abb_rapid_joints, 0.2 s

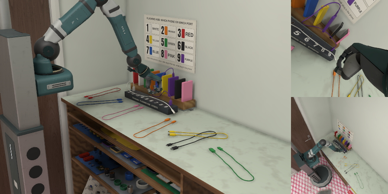R joints 15 42 116 -18 -6, 585 -127 131, 2 -7 -100, 98 -18 4, 0, tips 18 40 106, 20 51 108, 6 43 71. Torso joints 741. Base. Camera -550 -1573 732, 56 76 -32, 80 -60 -1
MoveAbsJ [14.8,42.2,116.3,-17.7,-5.7], vmax, fine, tool0;
g_MoveTo 0.0;
Set_thumb [17.7,40.1,106.1];
Set_index [19.6,51.3,107.8];
Set_middle [6.0,43.2,71.0];
Set_torso [741.4];
Set_base [0.0,0.0,0.0];

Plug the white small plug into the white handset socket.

MoveAbsJ [15.3,47.4,105.5,-6.7,-11.2], vmax, fine, tool0;
g_MoveTo 1.5;
Set_thumb [17.7,32.0,106.5];
Set_index [18.1,61.4,107.7];
Set_middle [6.0,43.3,73.1];
